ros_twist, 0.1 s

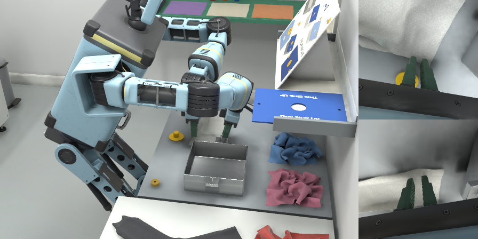R 447 -77 38, -24 1 -97, -1 -100 0, 15. L 329 -79 41, 1 0 -100, -1 -100 0, 10. Base. Camera 498 -1561 1041, -13 84 -53, 99 13 -2

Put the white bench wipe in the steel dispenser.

right_twist: {linear: {x: 0.012, y: 0.112, z: 0.049}, angular: {x: 0.00, y: -0.11, z: -0.13}}
right_gripper: {position: 0.024}
left_twist: {linear: {x: 0.045, y: 0.137, z: 0.035}, angular: {x: 0.01, y: -0.10, z: -0.03}}
left_gripper: {position: 0.025}
cmd_vel: {linear: {x: 0.000, y: 0.000}, angular: {z: 0.00}}
